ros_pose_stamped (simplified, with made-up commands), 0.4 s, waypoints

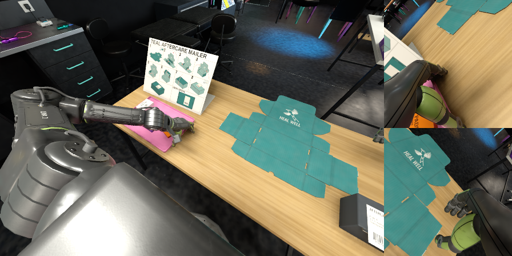R 618 -323 994, -13 -3 -99, 96 23 -13, 48, tips 15 16 125, 21 78 125, 4 79 125, -12 82 122, -28 84 109. L 385 296 817, 1 -1 -100, -97 23 -1, 96, tips 15 13 123, 21 -106 124, 4 -106 125, -13 -107 122, -28 -104 102. Base. Head 34 52. Camera 85 43 1383, 51 35 -78, 56 -83 0
right_pose: {position: {x: 0.6178, y: -0.3232, z: 0.9936}, orientation: {x: -0.620, y: -0.782, z: 0.054, w: 0.040}}
right_gripper: {position: 0.0478}
right_thumb: {thumb_x: 0.0152, thumb_y: 0.0158, thumb_z: 0.1246}
right_index: {index_x: 0.0208, index_y: 0.0778, index_z: 0.1254}
right_middle: {middle_x: 0.0040, middle_y: 0.0793, middle_z: 0.1253}
right_ring: {ring_x: -0.0125, ring_y: 0.0817, ring_z: 0.1215}
right_little: {little_x: -0.0277, little_y: 0.0837, little_z: 0.1092}
left_pose: {position: {x: 0.3846, y: 0.2963, z: 0.8169}, orientation: {x: 0.621, y: -0.784, z: 0.007, w: 0.000}}
left_gripper: {position: 0.0960}
left_thumb: {thumb_x: 0.0149, thumb_y: 0.0126, thumb_z: 0.1229}
left_index: {index_x: 0.0211, index_y: -0.1057, index_z: 0.1242}
left_middle: {middle_x: 0.0040, middle_y: -0.1063, middle_z: 0.1253}
left_ring: {ring_x: -0.0130, ring_y: -0.1068, ring_z: 0.1222}
left_little: {little_x: -0.0282, little_y: -0.1044, little_z: 0.1022}
base: {forward: 0.0000, left: 0.0000, turn_left: 0.000}
head: {pan: 0.598, tilt: 0.900}

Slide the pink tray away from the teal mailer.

right_pose: {position: {x: 0.6597, y: -0.3136, z: 0.9079}, orientation: {x: -0.609, y: -0.790, z: 0.057, w: 0.042}}
right_gripper: {position: 0.0535}
right_thumb: {thumb_x: 0.0147, thumb_y: 0.0128, thumb_z: 0.1245}
right_index: {index_x: 0.0208, index_y: 0.0812, index_z: 0.1251}
right_middle: {middle_x: 0.0040, middle_y: 0.0813, middle_z: 0.1250}
right_ring: {ring_x: -0.0125, ring_y: 0.0818, ring_z: 0.1215}
right_little: {little_x: -0.0278, little_y: 0.0843, little_z: 0.1090}
left_pose: {position: {x: 0.3844, y: 0.2960, z: 0.8167}, orientation: {x: 0.621, y: -0.784, z: 0.006, w: 0.000}}
left_thumb: {thumb_x: 0.0148, thumb_y: 0.0130, thumb_z: 0.1231}
left_index: {index_x: 0.0211, index_y: -0.1056, index_z: 0.1242}
left_middle: {middle_x: 0.0040, middle_y: -0.1062, middle_z: 0.1253}
left_ring: {ring_x: -0.0126, ring_y: -0.1069, ring_z: 0.1215}
base: {forward: -0.0001, left: -0.0001, turn_left: 0.000}
